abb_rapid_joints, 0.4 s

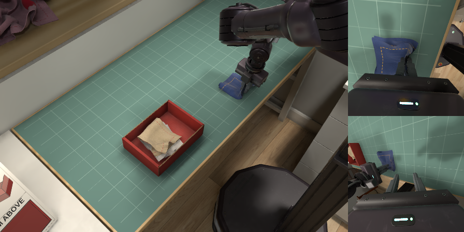R joints 4 56 -26 85 -68 0 -92, 366 -290 122, 0 53 -84, 0 -84 -53, 39. L joints 54 -10 -119 58 -51 -24 -110, 340 -83 14, 8 0 -100, -100 0 -8, 7. Torso joints 921. Base. Camera -25 783 979, 39 -47 -79, -74 -67 3
T_ROB_R: MoveAbsJ [4.1,56.4,-25.6,85.4,-67.6,0.4,-92.3], vmax, fine, tool0;
T_ROB_R: g_MoveTo 38.6;
T_ROB_L: MoveAbsJ [53.9,-9.7,-119.0,57.6,-51.0,-23.5,-110.3], vmax, fine, tool0;
T_ROB_L: g_MoveTo 7.1;
Set_torso [921.4];
Set_base [0.0,0.0,0.0];

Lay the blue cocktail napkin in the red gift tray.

T_ROB_R: MoveAbsJ [4.0,56.5,-25.5,85.5,-67.7,0.5,-92.1], vmax, fine, tool0;
T_ROB_L: MoveAbsJ [53.7,-9.4,-118.6,57.6,-50.9,-24.0,-110.6], vmax, fine, tool0;
T_ROB_L: g_MoveTo 6.2;
Set_base [0.0,-0.1,0.0];
